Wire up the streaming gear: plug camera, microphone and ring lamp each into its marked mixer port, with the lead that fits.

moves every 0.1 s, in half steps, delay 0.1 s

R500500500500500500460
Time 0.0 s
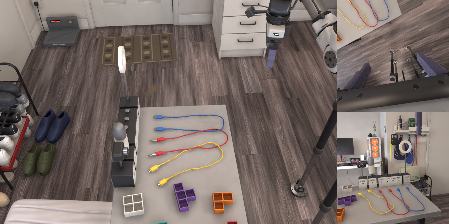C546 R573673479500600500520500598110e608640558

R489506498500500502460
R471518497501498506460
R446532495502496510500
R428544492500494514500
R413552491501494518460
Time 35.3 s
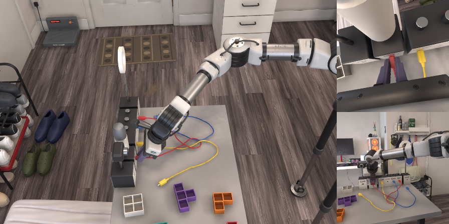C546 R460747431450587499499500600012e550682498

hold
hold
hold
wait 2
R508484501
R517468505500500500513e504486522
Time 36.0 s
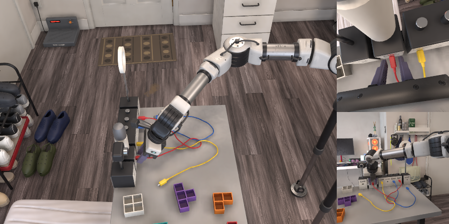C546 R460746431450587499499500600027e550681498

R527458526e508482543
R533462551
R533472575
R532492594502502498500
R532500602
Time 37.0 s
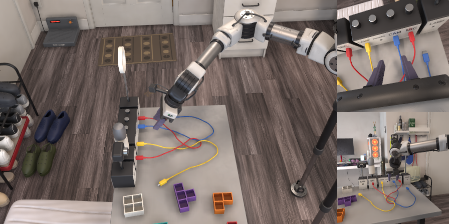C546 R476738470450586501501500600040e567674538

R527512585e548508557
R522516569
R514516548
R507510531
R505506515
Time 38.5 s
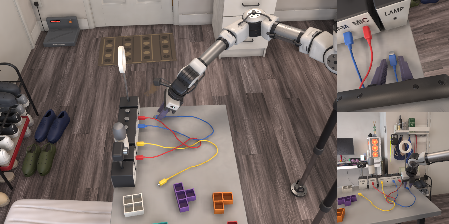C546 R476754490450587501502500600028e574683545

hold
R500502500
hold
R500502500500500500472
hold
hold
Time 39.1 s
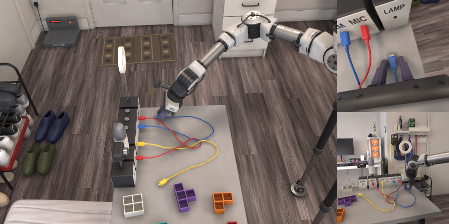C546 R476755490450586501502500600026e573684545

hold
hold
hold
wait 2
R499482496
R499462492
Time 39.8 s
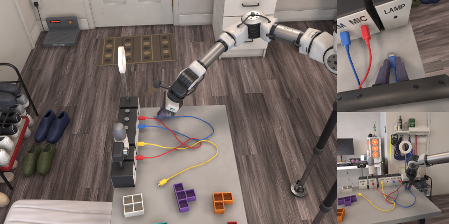C546 R476755490450586501502500600016e573684545

R497434484
R496422476
R493428448500498500500
R490446420e464478457
R489472398e453490441
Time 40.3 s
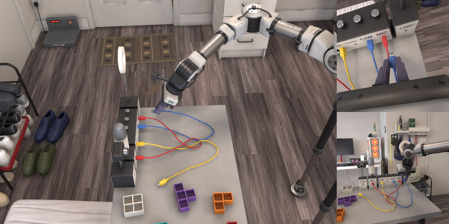C546 R475738481450586501502500600016e571675543

R487490391e450500432
R486498387500498500500e448502422
R488500386e451506419
R488500386
R488500386
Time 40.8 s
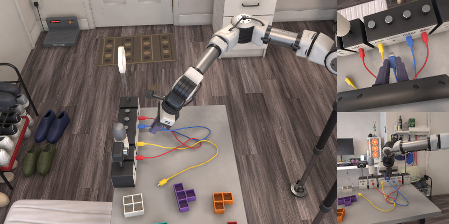C546 R472736452450587500501500600016e559675524

R489502388500498500500
R487500389
R485504391
R484514397
R480532422
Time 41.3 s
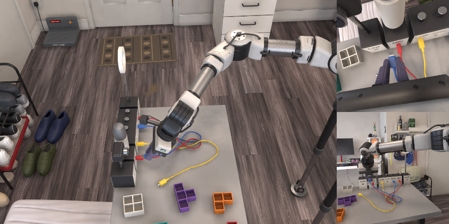C546 R468737421451587500500500600016e549676494

R480546453
R482544481
R489530494
R494516499
hold
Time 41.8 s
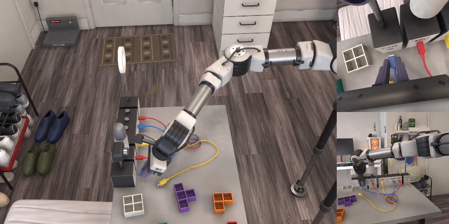C546 R464746414450587500500500600016e548682485

hold
hold
hold
R496498503500498502500
R494498503
R494498503
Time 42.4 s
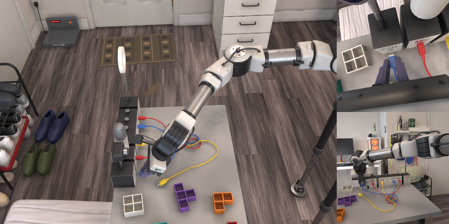C546 R464746414449586500499500600016e548682485

R494500501498500502500
R494500499
R492500499
R490500500
R488500500
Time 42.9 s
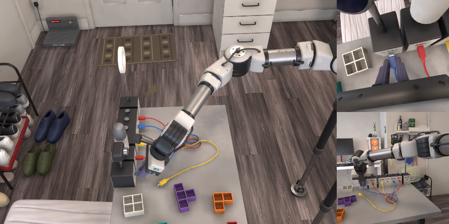C546 R462746414449586499499500600016e548682485

R486500500
R484500501
R480500501
R480500501
R484500501
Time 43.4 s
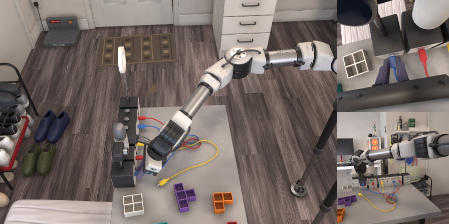C546 R460746414450587499499500600016e548682482

hold
hold
R494500503
R502500502
R504500501
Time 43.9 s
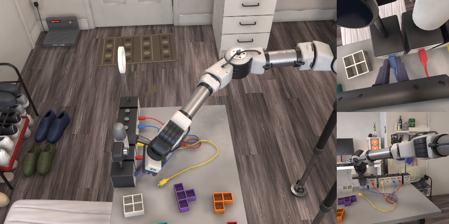C546 R460746414449586499499500600016e548682483

hold
hold
R502500502502500500515
R500500502
hold
hold
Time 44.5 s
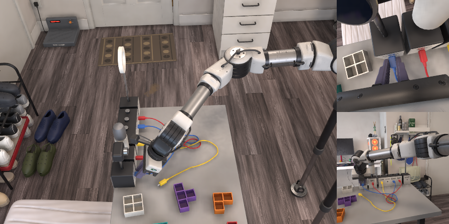C546 R460746414448586499499500600016e548682483

hold
hold
hold
hold
R508484499
R518468501500500500509
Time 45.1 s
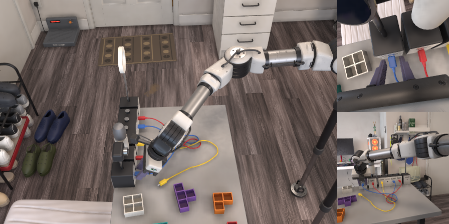C546 R460746415448586500499500600031e548682483

R533460500500494500500e500484533
R540466499500486498500
R536478498500476498500
R526488498500468498500
R522498496500464498500
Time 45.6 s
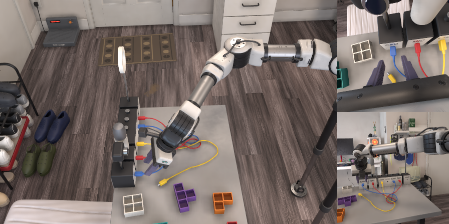C546 R469738414450586491483500599040e549678494

R524500496500464498500
R524500496500464498500
R524500496500462498500
R524502496500462498500
R526504496500466500500
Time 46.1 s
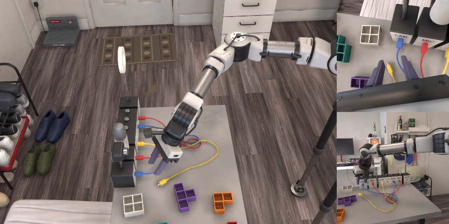C546 R475738413457587475451500587040e550679503

R536510500500478500500
R549516500
R543518501
R531514501
R514508502
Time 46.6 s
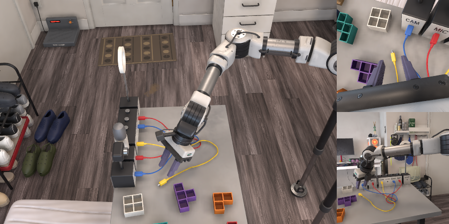C546 R484741413459587471443500582040e552680508

hold
hold
R495516497500500500484
R489534494500502500500
R482550491
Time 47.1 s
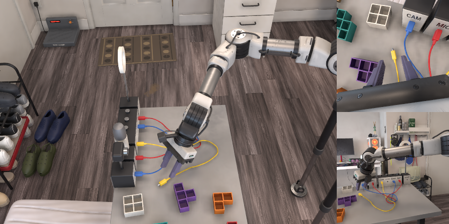C546 R485744413459587471443500582040e552681509

R480552489
R484546489
R488532492
R493518497
R498508498
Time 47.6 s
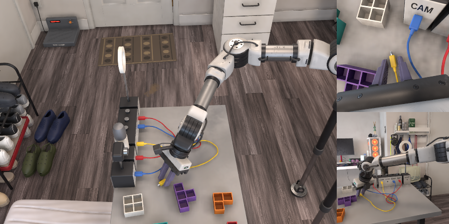C546 R481755410459587472444500583024e551687503

hold
hold
R500502500500500500476
hold
hold
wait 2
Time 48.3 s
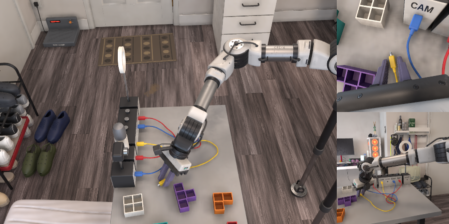C546 R481755411458587472444500583014e551687503

R502502498
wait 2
R500484502500504498500
R499462508500510498500
R495434515500516500500
R495422527500520500500e503462518
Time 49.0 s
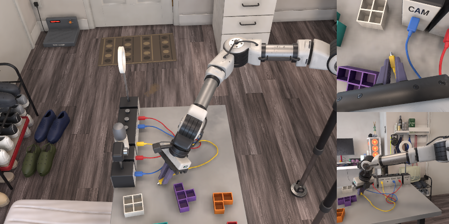C546 R481750411458587474448501585012e551683504

R491428552500524500500
R486446582502526500500
R483470600502522500500
R483490611500518498500
R483502615500516498500
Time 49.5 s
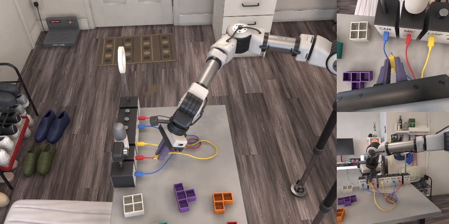C546 R478736427453587483465500594012e554676513

R483502615500516500500
R483500615500518500500
R483500615500518500500e535502559
R483500615502516500500e534506553
R483500615502516500500
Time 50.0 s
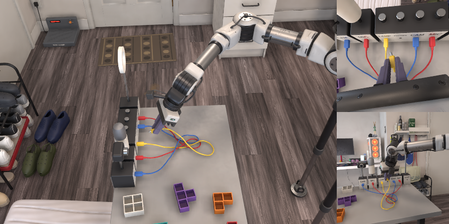C546 R473736460452587490481501598012e564676533

R483500615500516500500
R483500613500516500500
R482508605500518500500
R481518591502516500500
R479536565502510500500
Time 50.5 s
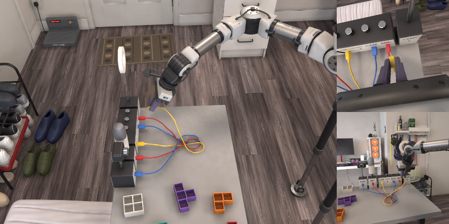C546 R468737489451587498496500600012e571677542

R479548540
R483546517
R489532506
R494516499
hold
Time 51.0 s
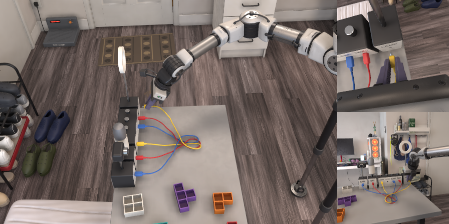C546 R464747496451587500499500600012e570682541

hold
hold
R498498502498500502500
R496496503
R494498503500502502500
R492498501500502502500
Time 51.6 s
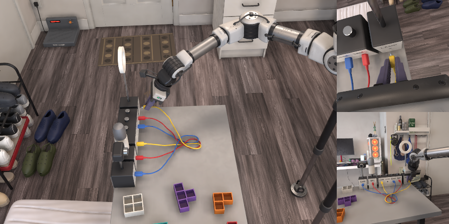C546 R463747496450587499499500600012e570682541

R492498501
R492498499500500502500
R492500499
R492500499
R490500500
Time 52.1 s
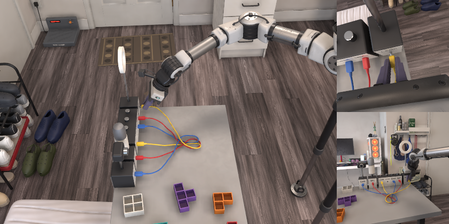C546 R462747497449586500499500600012e569682541

R488500500
R486500500
R486500500
R484500501
R480500501
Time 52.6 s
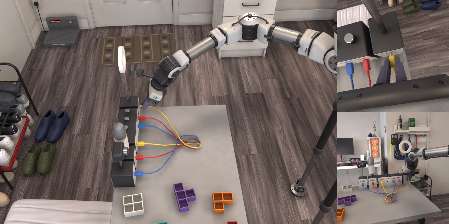C546 R460747496450587500500500600012e568682539

R482500501
hold
hold
R496500501
R502500502
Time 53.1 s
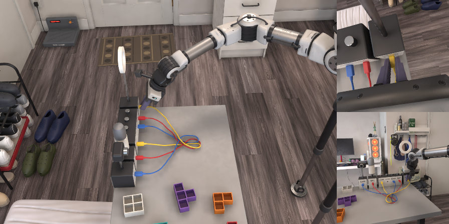C546 R459747496450587500500500600012e567682538

R504500501
hold
hold
R502500502500500498515
hold
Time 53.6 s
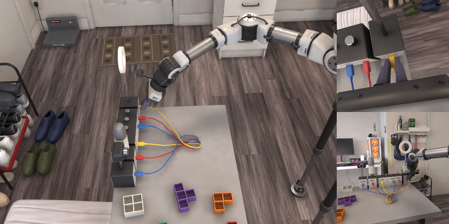C546 R459747496449586500499500600012e568682539

R502500502
R502500500500500500500
R500498500
hold
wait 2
R508482501
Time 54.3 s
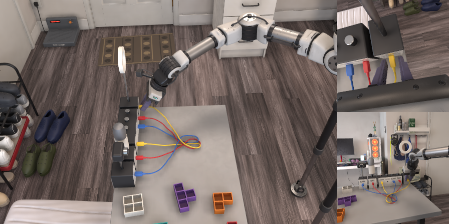C546 R459746497449586500499500600027e568682539

R520462499500500500540
R539440489500500500540e521472525
R553430477500500500540e525460526
R564428460500500500540e524454524
R570434447500500500540e521456519
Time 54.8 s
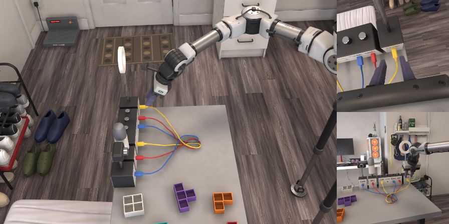C546 R467735494449586500499500600039e572676544

R568440446500500498540e516456511
R562450451500500498540e509464503
R546462462500500498534e506472501
R532474472e504484501
R516486487
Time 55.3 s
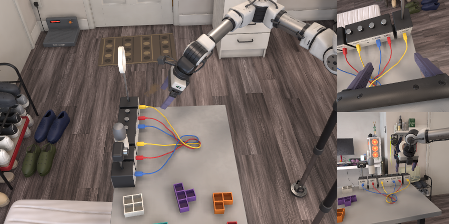C546 R483720482449586500500500600110e576665547

hold
hold
hold
hold
hold
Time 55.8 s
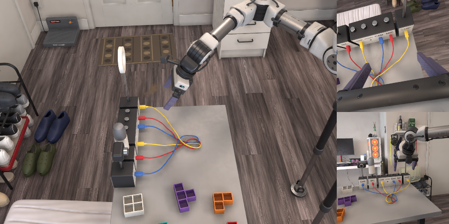C546 R485719481449586499499500600110e576665547

hold
hold
hold
hold
hold
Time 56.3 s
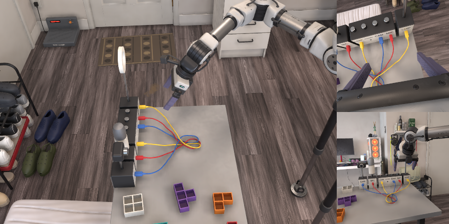C546 R485719481449586499499500600110e576665547

done
